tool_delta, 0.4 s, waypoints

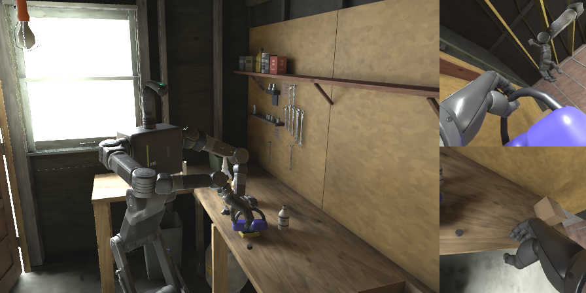R 92 696 1353, 0 100 0, 97 0 -23, 38, tips 15 20 124, 21 74 125, 4 73 125, -12 74 122, -27 75 109. L 155 756 1615, 36 7 -93, 7 99 10, 7, tips 15 -36 124, 21 -56 125, 4 -59 125, -13 -57 122, -28 -55 109. Camera 904, 0 25 97, 100 0 0

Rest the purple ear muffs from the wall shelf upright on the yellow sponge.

R500500500500500500501t500499500i500500500m500500500r500500500l501499500 L500500497500500500515t500510500i500489500m500490500r500489500l500487500
